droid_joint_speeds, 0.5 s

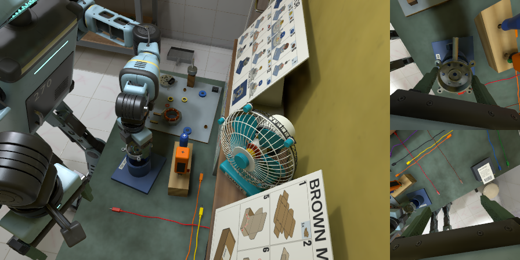R joints 150 52 -103 69 -74 116 -153, 499 -440 423, 0 -1 -100, -16 -99 1, 110. L joints 110 -4 -87 76 88 -93 144, 462 -97 155, 0 0 -100, 90 -43 0, 73. Torso joints 455. Base. Camera 728 -528 943, -11 58 -81, 95 30 9

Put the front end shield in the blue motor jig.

[0.01, 0.00, 0.00, 0.00, 0.00, 0.01, 0.00, 0.00, -0.06, -0.03, -0.07, -0.02, -0.04, 0.08, 0.29, 0.36, -0.002, 0.000, 0.000, 0.000]
